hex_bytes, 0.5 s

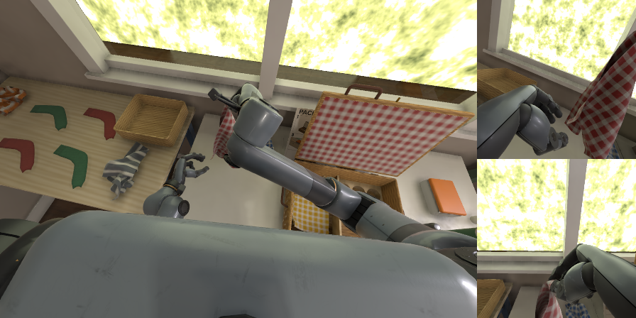R -18 395 380, -49 79 36, 48 -10 87, 0, tips 17 44 122, 24 54 125, 6 47 122, -14 42 56. L -138 619 297, 72 54 44, 45 12 -88, 27, tips 17 -25 124, 25 -69 125, 6 -68 125, -13 -40 67. Base. Head 6 63. Camera 1602, 0 89 46, 100 0 0

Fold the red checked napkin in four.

800800800800800800FFF8008008008008008008008008008008008008128118088238027EEB76800800800800800800800800800800800800800800800800800
